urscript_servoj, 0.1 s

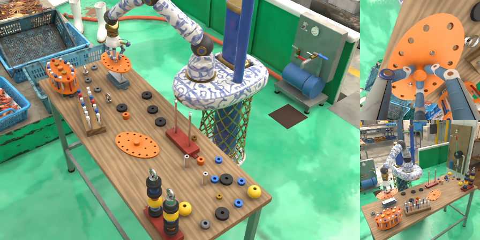R joints 40 39 -24 95 19 48 -71, 333 -418 160, 0 -2 -100, 100 0 0, 23, tips 0 -19 146, 16 9 146, -18 10 146. Torso joints 578. Base. Camera 1091 1262 1326, -43 -61 -67, -82 58 1
servoj([0.6934, 0.6888, -0.4105, 1.6633, 0.3346, 0.8453, -1.2453])
rq_move(214)
set_thumb([0.000, -0.019, 0.146])
set_index([0.016, 0.009, 0.146])
set_middle([-0.018, 0.010, 0.146])
set_torso([0.578])
set_base([0.000, 0.000, 0.0000])

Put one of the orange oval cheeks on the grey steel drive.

servoj([0.7058, 0.7252, -0.3927, 1.6720, 0.3497, 0.8005, -1.2563])
rq_move(241)
set_thumb([-0.001, 0.002, 0.135])
set_index([-0.009, -0.004, 0.130])
set_middle([0.009, -0.006, 0.128])
set_base([0.000, 0.000, 0.0001])
